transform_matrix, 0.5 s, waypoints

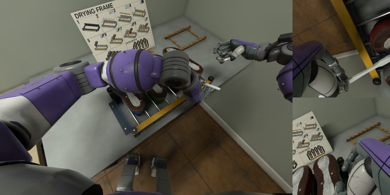R 544 -262 192, -13 81 -57, 99 12 -5, 13, tips 17 27 107, 17 67 108, 6 44 74, -10 40 66. L 388 -191 187, 60 -75 -27, 51 10 85, 0, tips 14 -38 124, 20 -52 125, 4 -53 125, -13 -54 121. Base. Head 6 63. Camera 132 6 535, 45 5 -89, 10 -100 0
right matrix: -0.026 0.991 -0.128 0.544 0.575 0.119 0.809 -0.262 0.817 -0.053 -0.574 0.192; gripper: 0.013; thumb: 0.017 0.027 0.107; index: 0.017 0.067 0.108; middle: 0.006 0.044 0.074; ring: -0.010 0.040 0.066
left matrix: 0.616 0.510 0.601 0.388 0.650 0.103 -0.753 -0.191 -0.446 0.854 -0.267 0.187; gripper: 0.000; thumb: 0.014 -0.038 0.124; index: 0.020 -0.052 0.125; middle: 0.004 -0.053 0.125; ring: -0.013 -0.054 0.121
base: 0.000 0.000 0.000
head: 0.100 1.099

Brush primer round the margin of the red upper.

right matrix: -0.026 0.991 -0.128 0.543 0.575 0.119 0.809 -0.262 0.817 -0.053 -0.574 0.192
left matrix: 0.617 0.513 0.597 0.363 0.646 0.104 -0.756 -0.189 -0.450 0.852 -0.267 0.212; thumb: 0.020 -0.073 0.105; index: 0.019 -0.030 0.113; middle: 0.005 -0.045 0.120; ring: -0.012 -0.047 0.118
head: 0.100 1.098
